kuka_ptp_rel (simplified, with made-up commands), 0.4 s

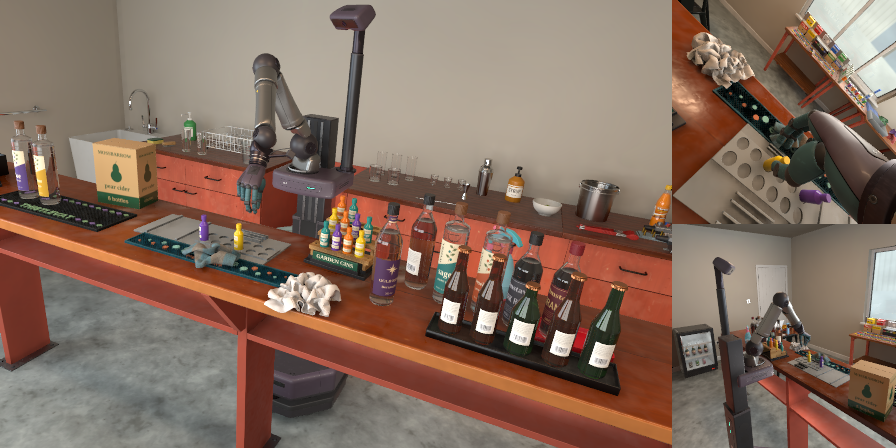R joints 35 31 51 109 -63 22 48, 565 74 159, 0 0 -100, 99 17 0, 27, tips 15 26 124, 24 68 125, 7 68 125, -10 40 66, -21 39 60. Torso joints 857. Base. Camera 1826 819 674, -88 -32 -35, -37 92 9

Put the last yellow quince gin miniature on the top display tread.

PTP_REL {A1 -3.49, A2 2.31, A3 -7.34, A4 -1.63, A5 -4.67, A6 -2.69, A7 5.77}
